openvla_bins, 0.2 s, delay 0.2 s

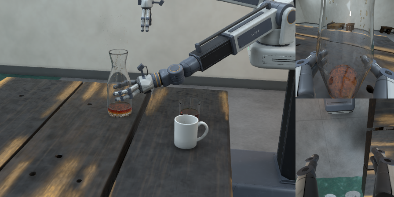R -2 -365 2011, 0 93 38, -17 37 -91, 126, tips 0 -75 146, 12 74 147, -12 74 147. L -122 -29 1594, -96 27 -3, -13 -37 92, 87, tips 0 52 145, 12 -51 146, -12 -53 146. Camera 1466, 0 -93 -38

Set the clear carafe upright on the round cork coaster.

128 128 128 128 128 128 255 128 128 128 128 128 128 128 128 128 128 128 128 128 128 128 194 128 131 128 128 125 128 128 126 128
